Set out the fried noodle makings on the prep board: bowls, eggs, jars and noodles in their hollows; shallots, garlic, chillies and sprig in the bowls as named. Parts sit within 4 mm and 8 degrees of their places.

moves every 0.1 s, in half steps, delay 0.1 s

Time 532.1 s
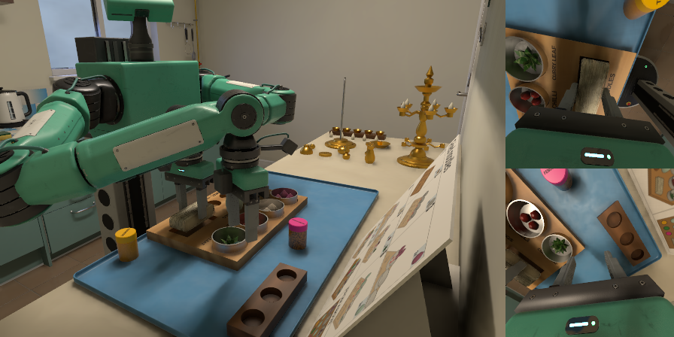C519 R498572383501600500550500413057e409542368 L467584425501600500414501550047e520531501

L500506503
L500512503
L499516502
L498516503
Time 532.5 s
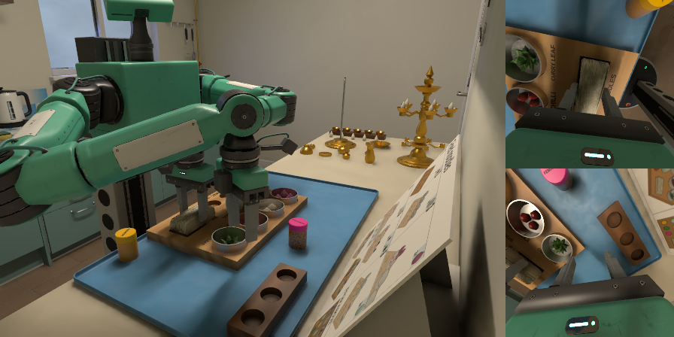C519 R498572383501600500550500413057e409542368 L467587425500600500413500550047e520532501

L498512503
L500508503
hold
hold
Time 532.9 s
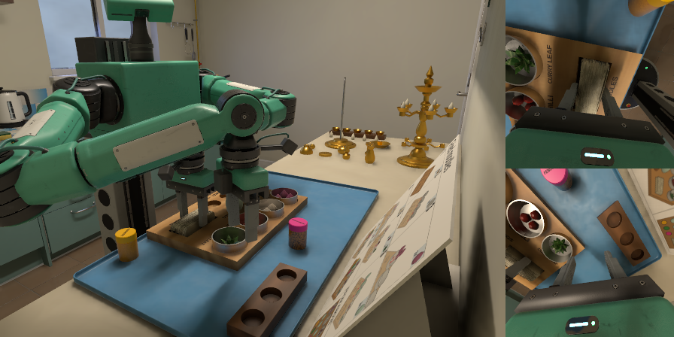C519 R498572383501600500550500413057e409542368 L467590425500600500413500550047e520533501

hold
hold
hold
L499498502500500500515
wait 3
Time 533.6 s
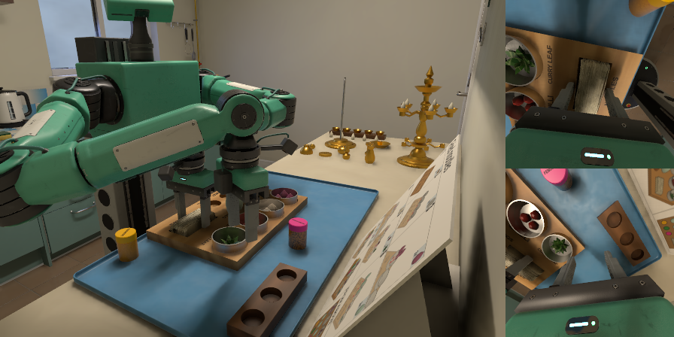C519 R498572383501600500550500413057e409542368 L467590425500600500413500550062e520533501

L499494504
L499482504
L501462506
L502436511500498500500
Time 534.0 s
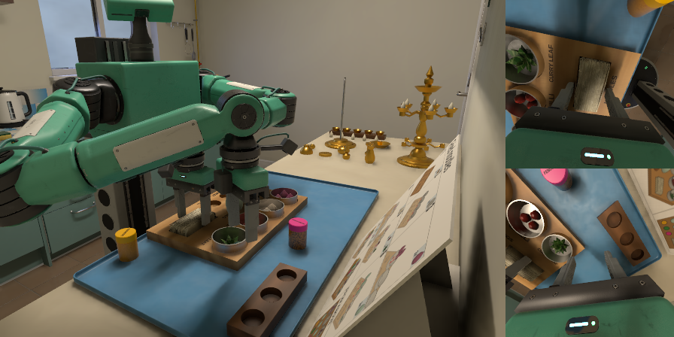C519 R498573383501600500550500413057e409542368 L467587425500600500413500550062e520533501

R502498504 L508426526500494500495
R509498511 L520442551498486499500
R524498525 L531470577500478500500
R547498544 L537488591500474500500
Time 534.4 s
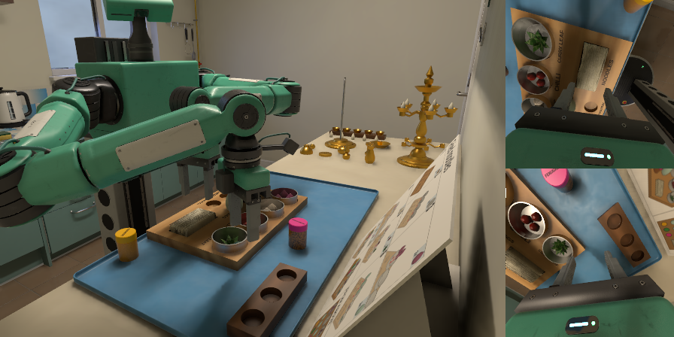C519 R499573384501600500550500413057e410542369 L470575432501600499410501543057e525526505

R567502561 L540496598500470500500
R577510568 L539498600502470501500
R578516569 L538500601502470501500
R575516567 L537500599502470501500
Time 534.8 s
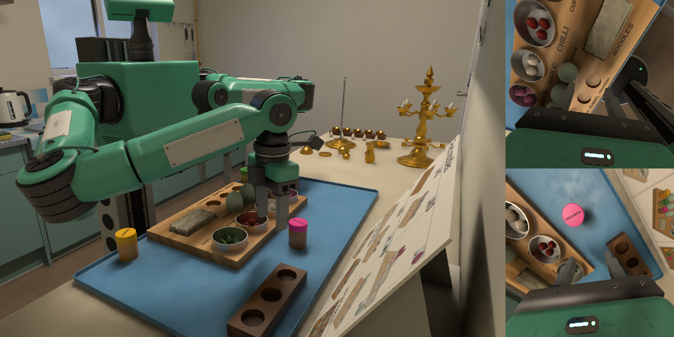C519 R514574397500600500550500413057e425544373 L478573453500600499403500522057e537526522

R566516563 L539500600502468501500
R545510543 L539502600500468500500
R522504524 L539502600500470500500
R506498509 L537500599503470500500
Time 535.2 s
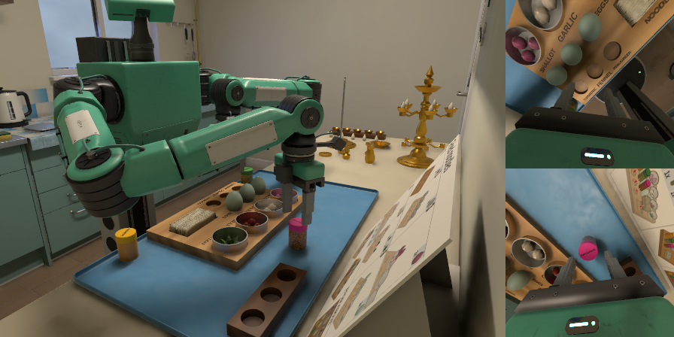C519 R526578408500600500550500413057e439545381 L487574474500600498400500499057e546527542

R500498503 L537502599503470500500
L535510592502474501500
L530518578502478501500
L518520550502486501500
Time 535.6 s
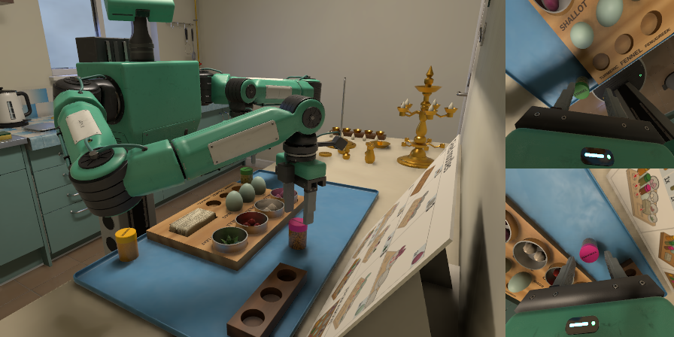C519 R526578408500600500550500413057e440545382 L494575494500600499402500479057e550528566

L508518526501494498500
L501510508501498498500
hold
hold
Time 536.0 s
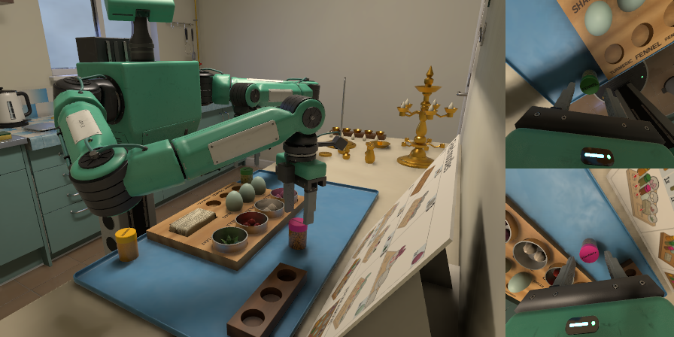C519 R526578408500600500550500413057e440545382 L496578499500600499403500474057e550530575

L499498502
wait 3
R499510502500502500500
R499528504
R499540504
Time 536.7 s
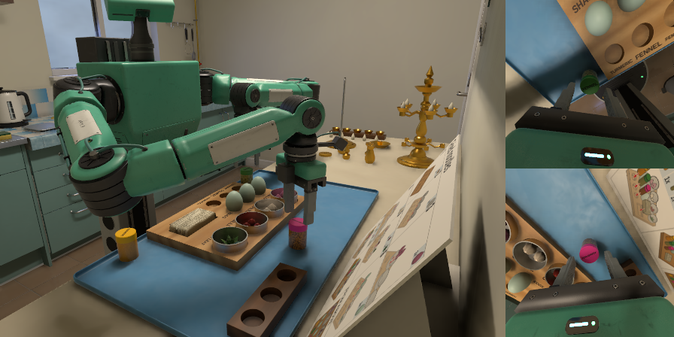C519 R527579408500600500549500413057e440546382 L496578500500600500403500474057e550530575

R499542502
R499534502
R497522500
R499510502
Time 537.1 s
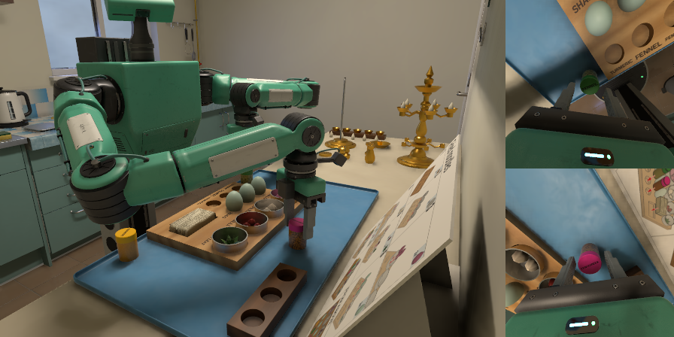C519 R527587409500600500549500413057e439549382 L496578499500600500403500474057e550530575

R499502502500500500480
hold
hold
hold
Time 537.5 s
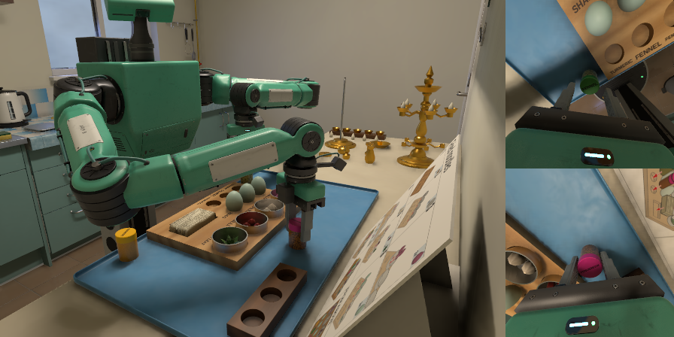C519 R527589409500600500549500413040e439550382 L496578500500600500403500474057e550530575

hold
R499488502500500500495
R497476500
R491446509
R481414516500502500500
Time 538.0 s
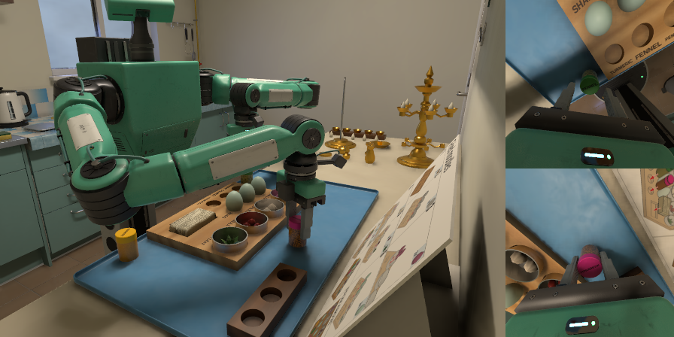C519 R527587409500600500549500413040e439549382 L496578499500600500403500474057e550530575

R469406529500504500500
R452420542500506500500
R441450554500508500500
R432478559500510500500
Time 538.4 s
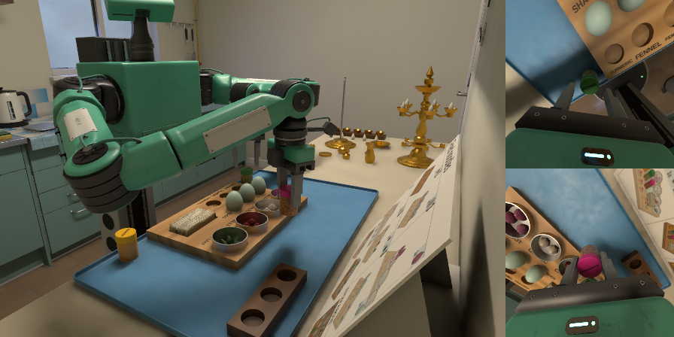C519 R520569415501600500547500412040e439543380 L496578500500600500403500474057e550530575

R430494563500510503500
R430500563500512503500
R429500564502512501500
R429500564502512501500
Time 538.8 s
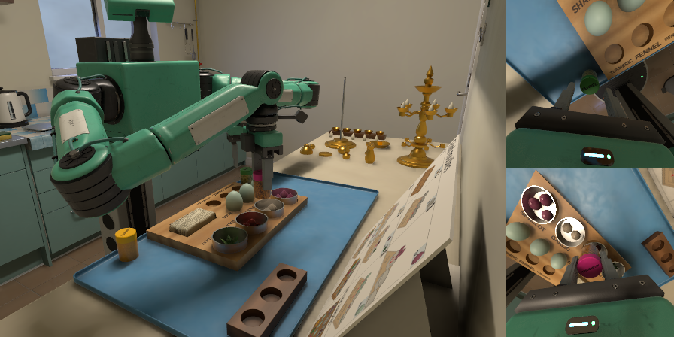C519 R506566427501600499540499408040e435544378 L496578499500600500403500474057e550530575

R427500566502512501500
R430500566502512501500
R431500564500512503500
R433500562499510502500
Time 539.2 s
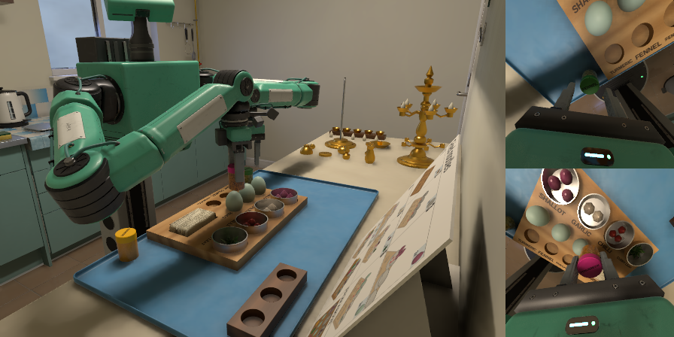C519 R490566441501600500531500405040e433547378 L496578500500600500403500474057e550530575

R440510555500508500500
R451524544502506501500
R466544530
R481562516
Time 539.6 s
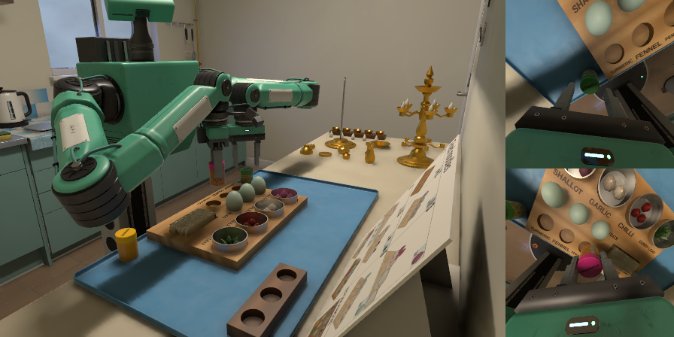C519 R478569452501600500525499403040e434550379 L496578500500600500403500474057e550530575

R491558509
R495538504
R499516502
R499504502
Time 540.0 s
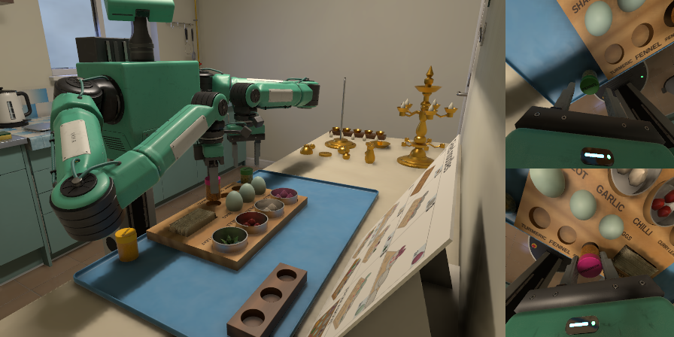C519 R476581454500600500525500403040e431556380 L496578499500600500403500474057e550530575

hold
hold
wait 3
R498500499 L499504502
R498508499 L500520500
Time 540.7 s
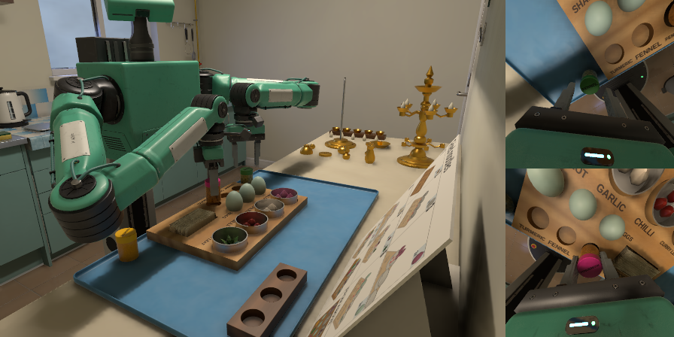C519 R476581454500600500525500403040e430557380 L496578500500600500403500474057e550530575

R497514500 L498536499
R497518500 L498542499
R497518500 L497538500
R499514502 L498526503
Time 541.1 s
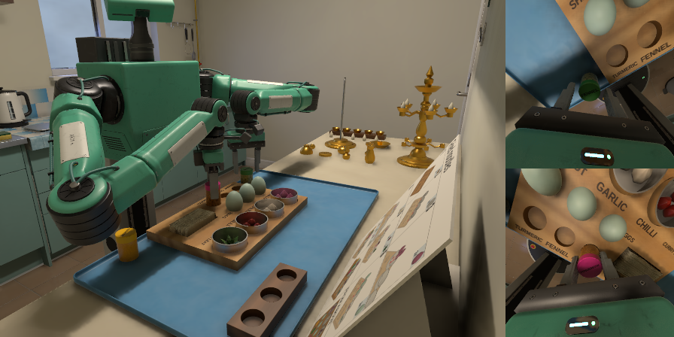C519 R475584454500600500525500403040e429558380 L496585499500600500403500474057e550535575

R499508502 L499514502
R499504502 L499506502
hold
hold
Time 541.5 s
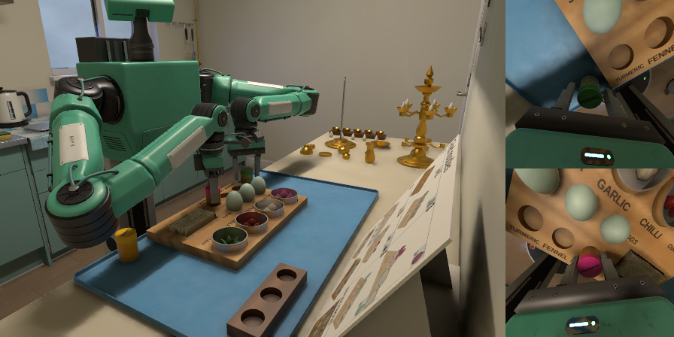C519 R475587454500600500525500403040e428560380 L496589499500600500403500474057e550537575

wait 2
R499498502500500500510 L499500502500500500480
R499498502500500500509
L497498500
hold
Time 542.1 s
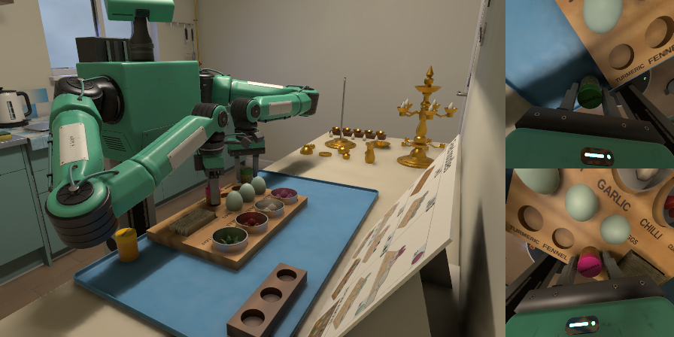C519 R475587454500600500525500403050e428560380 L496590500500600500403500474041e550537576

R497494500
R497482500 L500498500500500500495
R499466502
R500446500
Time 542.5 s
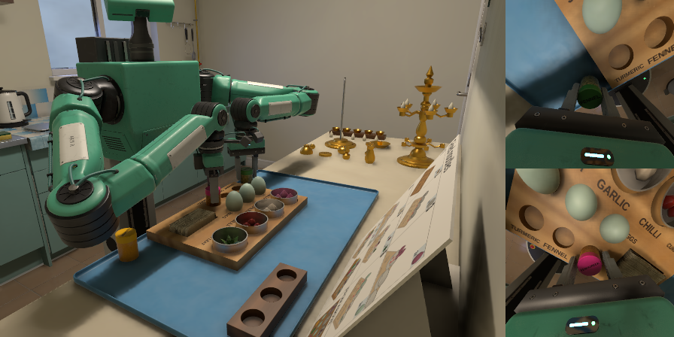C519 R475585454500600500525500403049e428559380 L496590499500600500403500474040e550537575

R497438498 L499494502
R488458489 L499482502
R476482472500500500508 L496466499
R457494444 L493452490
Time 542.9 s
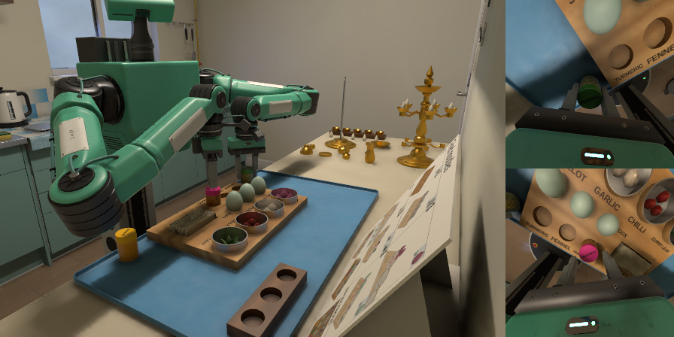C519 R475575453500600500525500403049e431553379 L497588499500600500403500474040e550537575

R442498421 L488452476
R434500410 L475472450
R433500409 L467490427
R433500409 L462498413
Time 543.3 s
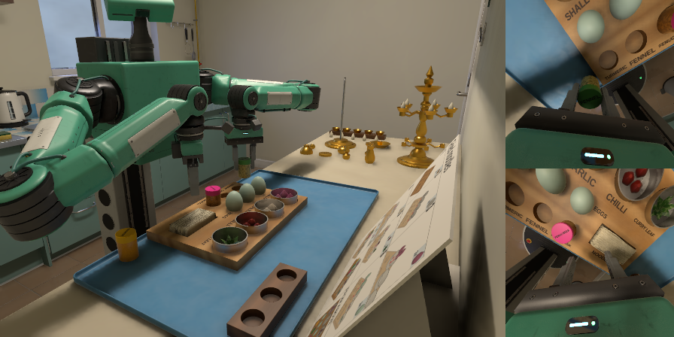C519 R464574437500600500525500403057e408550370 L494580493500600500403500474040e550532567

R431498411 L460500409
R433498412 L461504415
R435500413 L466506428
R436504414 L478508452
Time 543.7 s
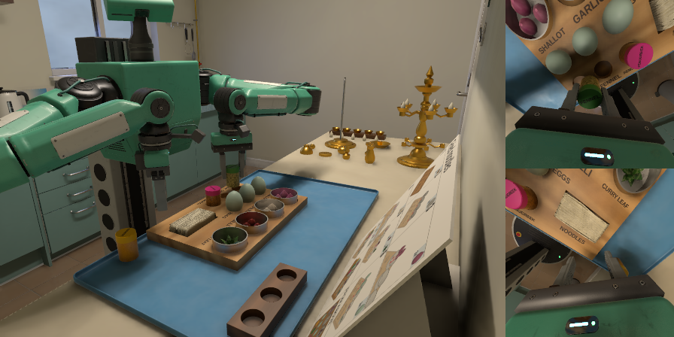C519 R450574417500600500525500403057e375541367 L486580474500600501403500474040e546533544

R442510426 L489508477
R459512448 L496504495
R477510471
R491504489
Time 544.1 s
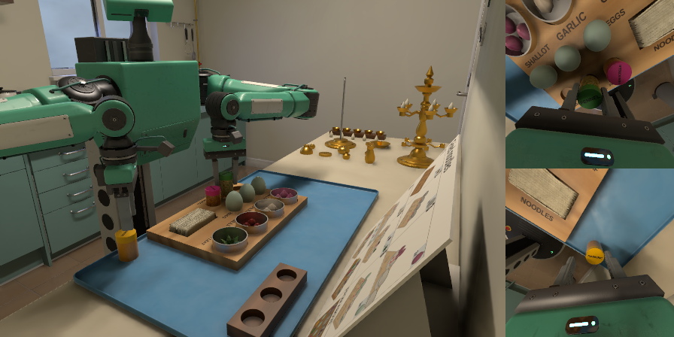C519 R438577400500600500525500403057e350529372 L483582467500600500403500474040e544534537

R497500498
hold
hold
hold
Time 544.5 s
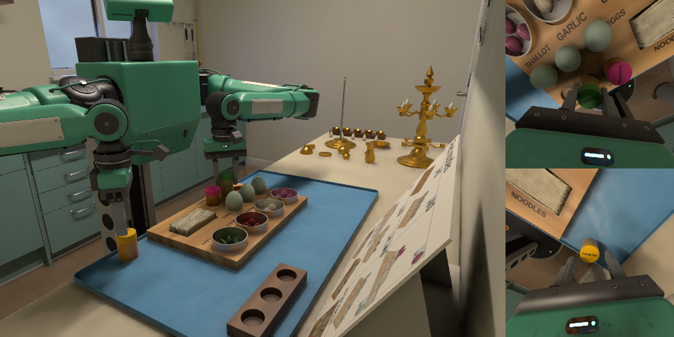C519 R437577398500600500525500403057e347527373 L483582467500600500403500474040e544534537

R500504503 L499500502
R502520501498500499500 L500504503
R500536500 L500510503
R500542500 L499516504
R499538502 L498520503
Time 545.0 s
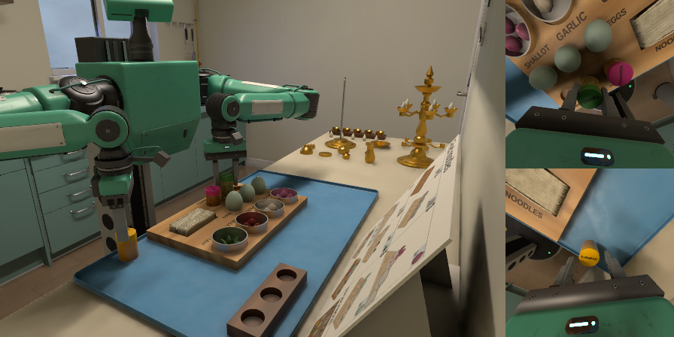C519 R437582398501600499525499403057e347528373 L483583467500600500403500474040e544535537

R499526502 L499518502
R499516502 L499514502
R500506503 L500506503
hold
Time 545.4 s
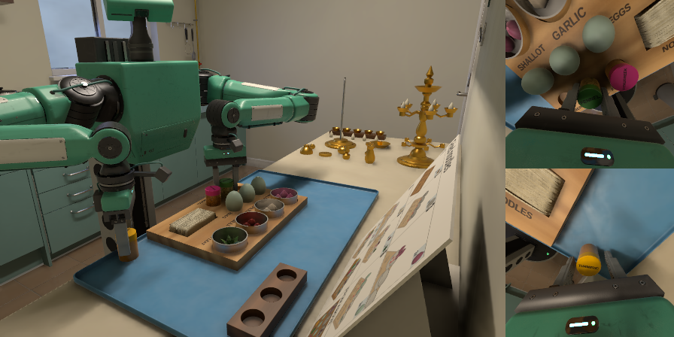C519 R437589398501600499525499403057e347529373 L483587467500600500403500474040e543537537

hold
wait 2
R499498502499498502480 L499498502498500499510
L499498502498502499509
R499498502500500500500
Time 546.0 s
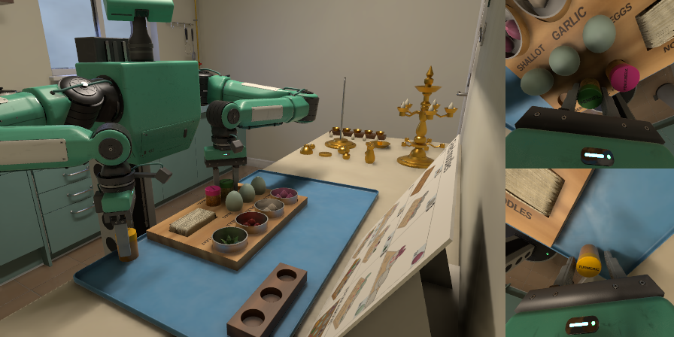C519 R437589398500600499526499403047e348529373 L483588467500600500403500474040e543537538

R499498502500500500495 L499498504500500500500
R498494503 L499496504
R499484504 L499488502
R501464506 L499468502
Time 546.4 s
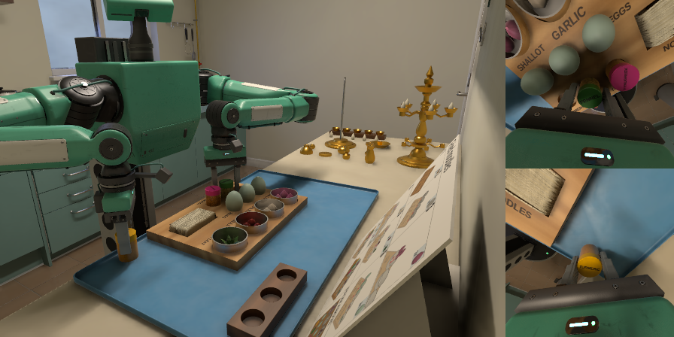C519 R437589398500600499526499403040e348529373 L483587467500600499403500474049e543537538

R506430509 L500434503
R515408523 L503410502
R529418548500500500500 L515406503
R543442571 L535418503500500500540
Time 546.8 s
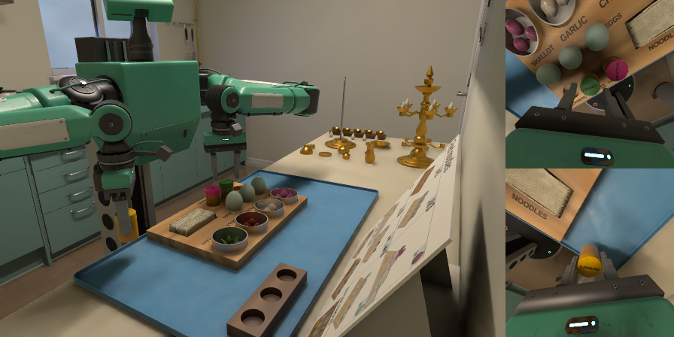C519 R438576400500600499526499403040e351529372 L483575467501600499403500474049e544530537

R555470584 L568448505502500501540
R560490588 L592478505502500501540
R560498591 L607494506500500500529
R557498591 L609498507
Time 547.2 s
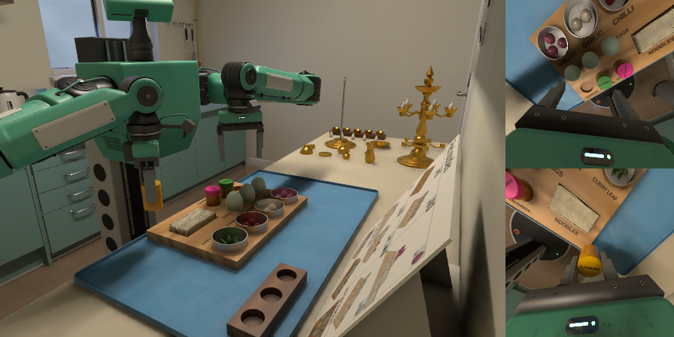C519 R449568417500600499526499403040e377542366 L497563467500600500403500474100e547524545

R556498590 L607498506
R557498588 L607498506
R559498589 L610498505
R559498592 L610500505
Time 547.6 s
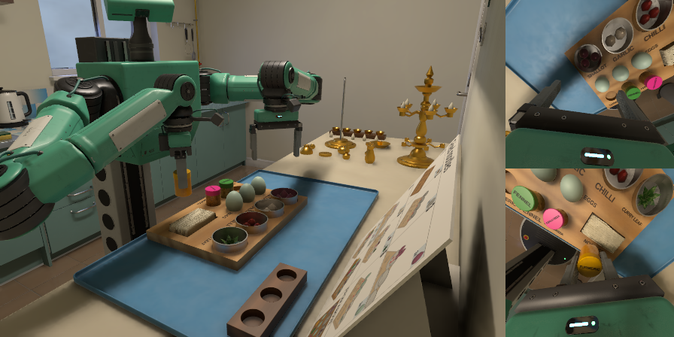C519 R462568436500600499526499403040e409550370 L521563469500600500403500475110e549524556

R559500589 L605498505
R557498588 L594498507
R556498590 L565498505
R557498588 L535498503
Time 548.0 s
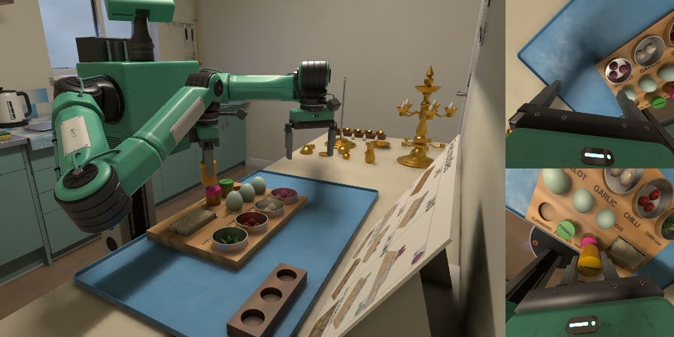C519 R475568456499600499526499403040e437552382 L544563470500600500403500475110e550524562

R557498588
R553502580 L500498500
R542510568
R529526546
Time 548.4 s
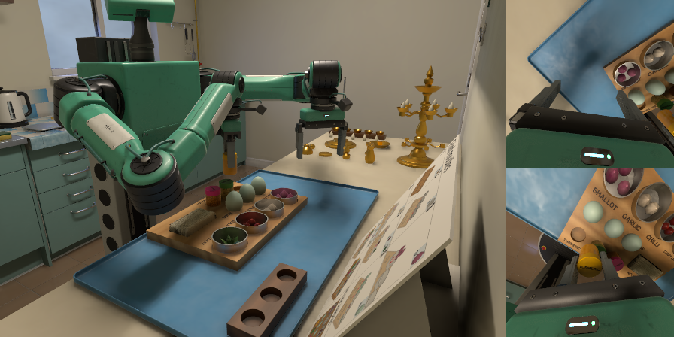C519 R487569475499600499526499403040e457551397 L549563471500600500403500475110e550524563

R514548522
R502560504
R497546498
R497526500
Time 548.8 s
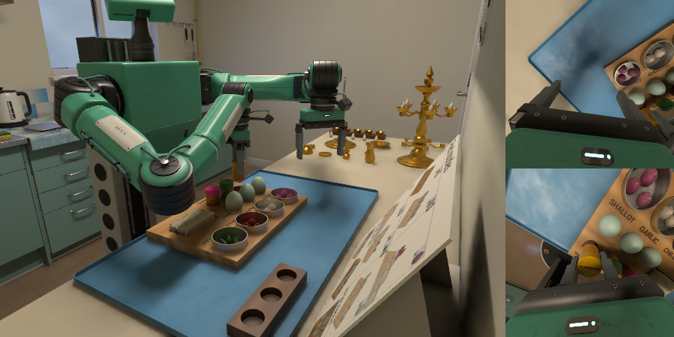C519 R491578481500600499526499403040e459556401 L549563471500600500403500475110e550524563

R499510502
hold
hold
hold
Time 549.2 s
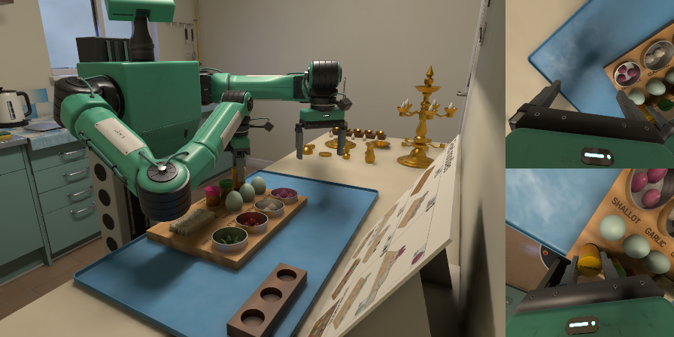C519 R491582481500600499526499403040e458558401 L549563471500600500403500475110e550524563

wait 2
R497498498
R497500498
R496506499
R497512500500502500500
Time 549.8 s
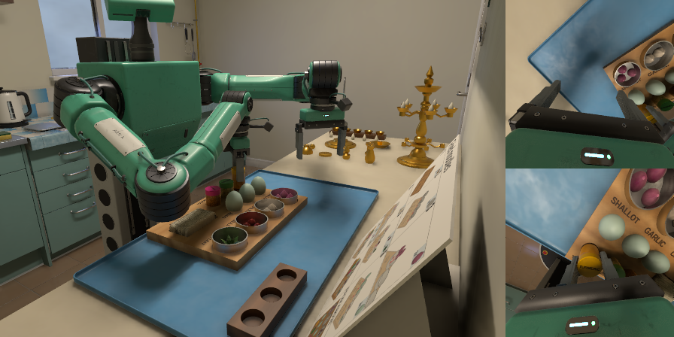C519 R491582480500600499526500403040e458558401 L549563470500600500403500475110e550524563

R497516500
R498516499
R498512499501500498500
R499508502
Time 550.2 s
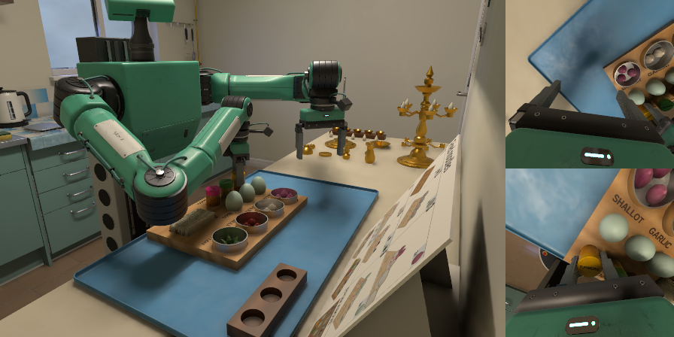C519 R491586480500600500525500403040e456560400 L549563471500600500403500475110e550524563

hold
R497500500
hold
hold
hold
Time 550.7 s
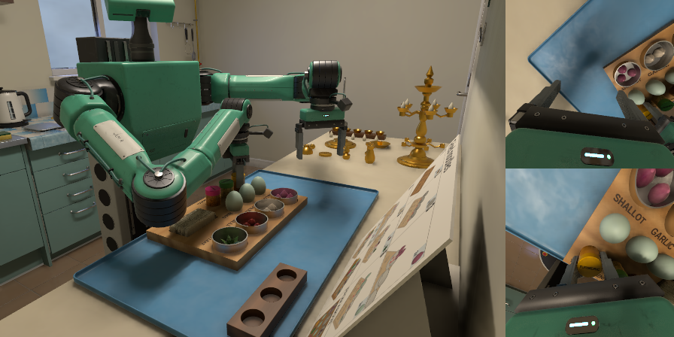C519 R491587480500600500525500403040e456561400 L549563471500600500403500475110e550524563

R500498500500500500510
R500498500500500500509
hold
hold
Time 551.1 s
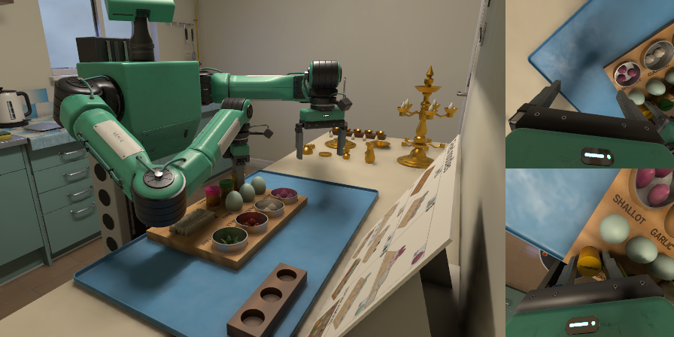C519 R491587480500600500525500403049e456560400 L549563471500600500403500475110e550524563

R497496500
R497486500
R497468500
R497436500
R497410498
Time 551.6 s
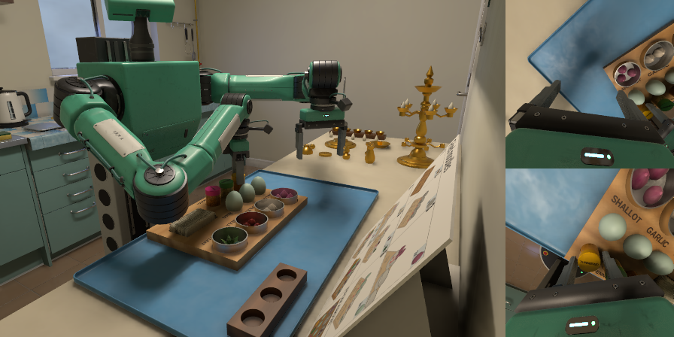C519 R491582480500600500525500403049e457559400 L549563470500600500403500475110e550524563

R492404487
R482420470500500500540
R466450441500500500540
R452478416500500500540
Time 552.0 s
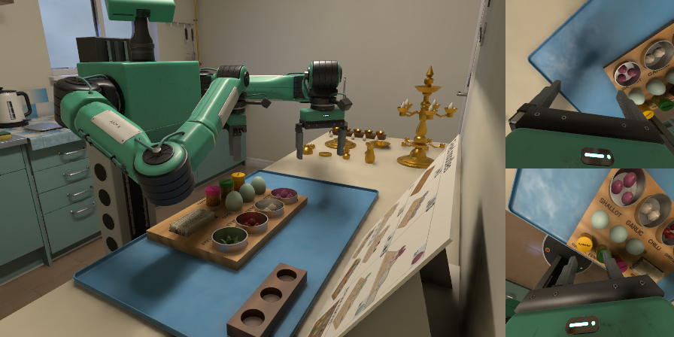C519 R489564476501600500525500403062e460548398 L549563471500600500403500475110e550524563

R446494404499500502537
R444500403
R446500404
R446498404500500500500
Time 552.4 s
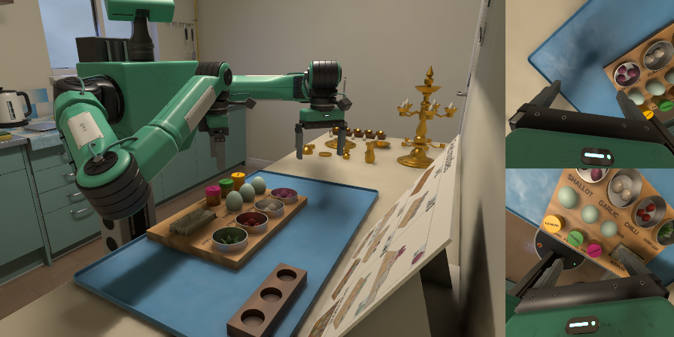C519 R478562455500600500525500403110e442547383 L549563470500600500403500475110e550524563

R446498404
R447500402
R444500403
R446498404
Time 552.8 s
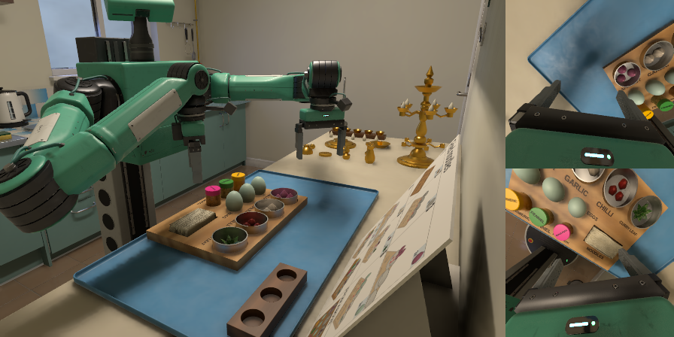C519 R466562433501600500525500403110e415547371 L549563470500600500403500475110e550524563

R446498404
R448498405
R449498406
R454498417
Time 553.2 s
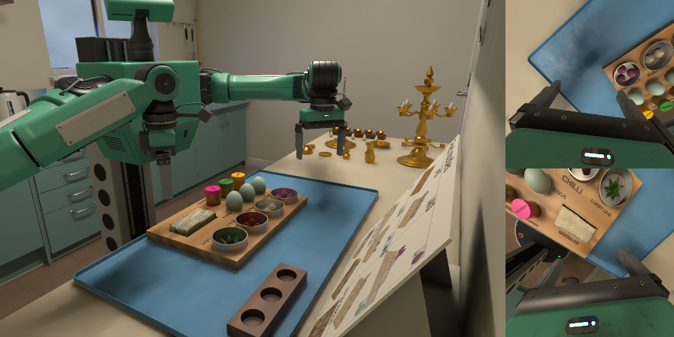C519 R455562411501600500525500403110e385542366 L549563470500600500403500475110e550524563

R467498444
R482498470
hold
R498498499
